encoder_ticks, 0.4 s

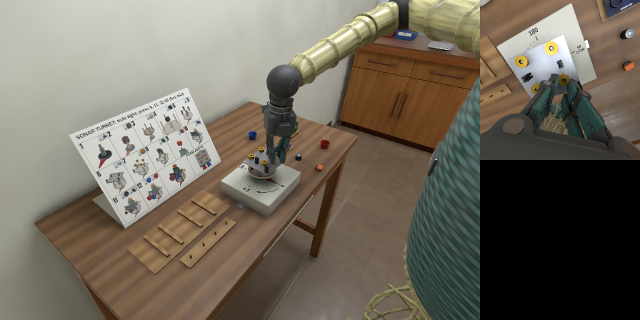R joints 90 57 70 128 78 75 117, 558 -208 151, 0 0 -100, -70 -72 0, 17. Torso joints 839. Base. Camera 238 427 648, 47 -65 -59, -81 -58 0
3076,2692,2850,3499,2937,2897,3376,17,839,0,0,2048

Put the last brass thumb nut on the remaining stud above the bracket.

3072,2691,2847,3497,2932,2892,3376,0,839,0,0,2048
